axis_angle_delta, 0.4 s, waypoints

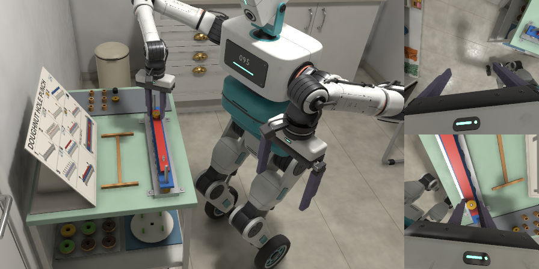R 379 -186 93, 0 0 -100, 59 -81 0, 38. L 430 449 300, 0 0 -100, 0 -100 0, 128. Base. Camera 998 816 972, -50 -59 -64, -79 61 6

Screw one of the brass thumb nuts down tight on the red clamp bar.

right position: 0.0 0.0 0.0; rotation: 0.00 0.00 1.00 50.9
left position: 0.0 -0.1 0.0
base: 0.0 0.0 0.0
